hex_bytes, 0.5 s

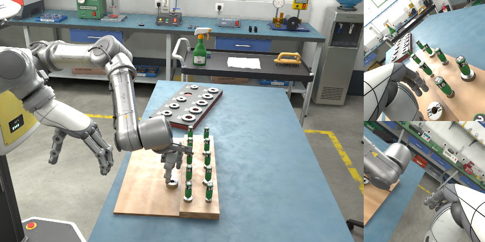R -207 433 636, 0 100 0, 99 0 -15, 104, tips 9 -10 133, 25 112 135, 7 113 135, -11 113 131. L -8 631 880, 1 100 4, -23 4 -97, 58, tips 13 -14 134, 26 -87 135, 6 -88 135, -11 -43 71. Base. Camera 694, 2 46 89, 100 -3 0

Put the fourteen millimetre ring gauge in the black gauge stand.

800800800800800800000800800800800800800800800800800800800801809992800800800B9282973B8018008CC8018008CC800800800800800800800
